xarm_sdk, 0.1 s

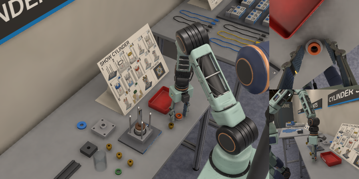R 360 -270 23, -1 0 -100, -54 -84 1, 58. Camera -104 858 1289, 40 -62 -67, -85 -53 -1
arm.set_servo_cartesian([359.7, -269.6, 23.5, 179.5, 0.2, -33.0])
arm.set_gripper_position(358)

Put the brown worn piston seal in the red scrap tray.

arm.set_servo_cartesian([359.7, -269.6, 42.5, 179.5, 0.2, -33.0])
